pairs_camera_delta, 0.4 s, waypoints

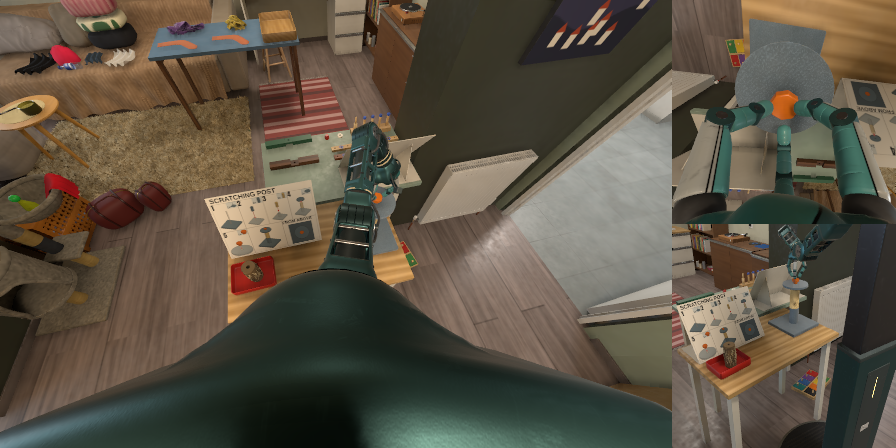R 152 -114 812, 0 50 87, -98 -15 8, 30, tips 0 -24 152, 20 11 153, -20 12 152. Base. Camera 971, 0 -50 -87

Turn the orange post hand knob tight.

position x=+0 y=+3 z=+2 rotation rx=-0.2 ry=-22.7 rz=-39.6 grip=+20 thumb thumb_x=+0 thumb_y=-10 thumb_z=+0 index index_x=+9 index_y=+5 index_z=+0 middle middle_x=-9 middle_y=+5 middle_z=+0 | base forward=+0 left=+0 turn_left=+0.0
